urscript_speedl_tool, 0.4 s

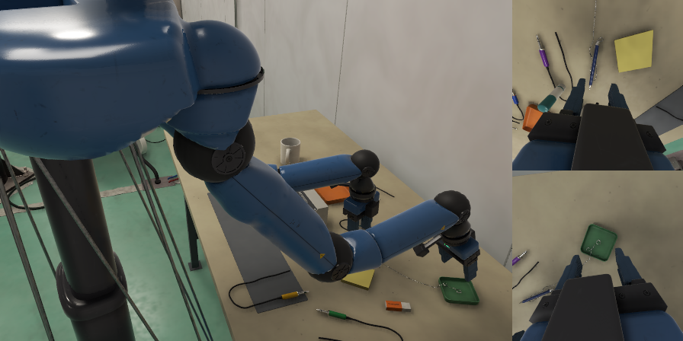R 506 743 797, 36 92 17, 42 0 -91, 64. L 292 752 952, 8 99 7, -77 10 -63, 45. Base. Camera 850, 0 50 86, 100 0 0

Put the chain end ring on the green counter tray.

speedl(in_tool([-0.004, 0.002, -0.047, 0.00, 0.01, 0.00]), a=5) # right
rq_move(1) # right
speedl(in_tool([-0.004, 0.016, -0.043, 0.00, 0.00, 0.00]), a=5) # left
rq_move(1) # left
set_base([0.000, 0.000, 0.000])
